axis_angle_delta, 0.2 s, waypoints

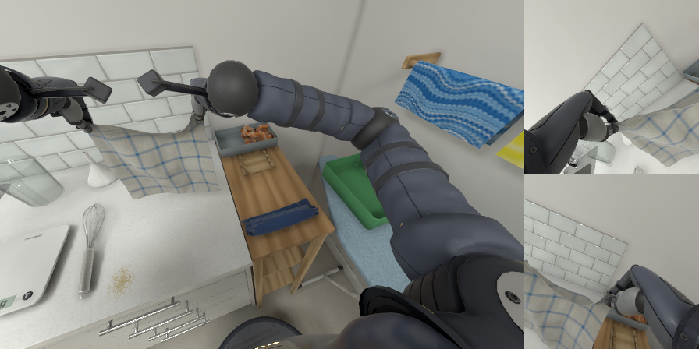R 570 -21 1218, 42 28 -86, 91 -8 42, 0, tips 12 43 124, 17 53 126, 7 45 63, -10 43 56, -22 41 51. L 582 202 1236, 39 15 -91, -92 1 -40, 0, tips 13 -41 125, 17 -50 125, 6 -45 63, -10 -43 56, -22 -42 51. Base. Head -20 46. Camera 126 -28 1442, 66 -24 -72, -34 -94 0

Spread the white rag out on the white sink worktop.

right position: -0.2 -0.2 0.4; rotation: -0.95 0.00 0.32 4.8; thumb: 0.6 2.4 -1.1; index: 0.5 -2.5 -1.2; middle: 0.0 0.0 0.0; ring: 0.0 0.0 0.0; little: 0.1 0.0 0.0
left position: -1.0 0.6 -1.0; rotation: -0.83 -0.45 -0.33 3.2; thumb: 0.5 -2.6 -1.1; index: 0.4 2.3 -1.2; middle: 0.0 0.0 0.0; ring: 0.0 0.0 0.0; little: 0.1 0.1 0.1
